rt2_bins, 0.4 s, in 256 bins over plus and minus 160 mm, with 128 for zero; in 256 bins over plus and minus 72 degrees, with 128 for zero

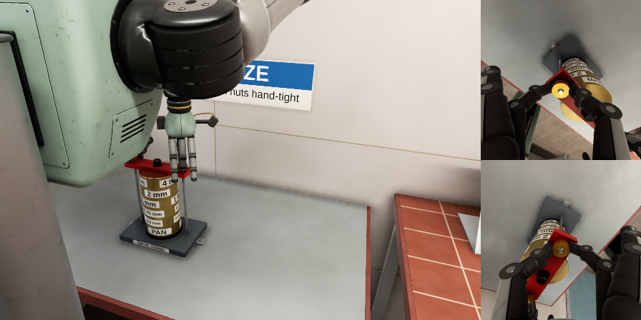R 369 -29 258, -1 1 -100, -85 -52 0, 19, tips 0 -19 144, 23 87 141, 0 17 146, -23 85 142. L 371 128 257, 0 1 -100, 68 -73 0, 19, tips 0 19 144, 23 -88 140, 0 -18 146, -23 -89 140. Base. Camera -329 -433 650, 85 29 -43, 33 -94 1

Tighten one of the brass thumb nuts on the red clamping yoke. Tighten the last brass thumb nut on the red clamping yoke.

0 128 128 128 127 129 43 247 128 128 128 128 126 129 128 128 128 128 125 129 128 128 128 128 129 43 246 128 128 128 128 128 128 128 129 128 128 130 129 128 128 128
